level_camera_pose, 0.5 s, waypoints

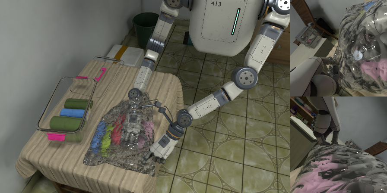R -65 938 603, -6 89 -46, -8 -46 -88, 0, tips 64 95 80, 23 80 105, 4 84 111, -13 78 106, -32 69 91. L 26 929 532, -8 99 -7, 77 10 64, 0, tips 33 -78 94, 29 -110 122, 5 -40 64, -10 -38 58, -22 -38 55. Camera 1458, -2 72 69, 100 2 0
R484734401494589454492454412000t500500500i500500500m500500500r500500500l500500500 L507732383492599493577510564000t500500500i500500500m500500500r500500500l500500500

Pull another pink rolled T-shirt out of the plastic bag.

Ri500499500m500501501l500499499 L507734383t501500500l500501500
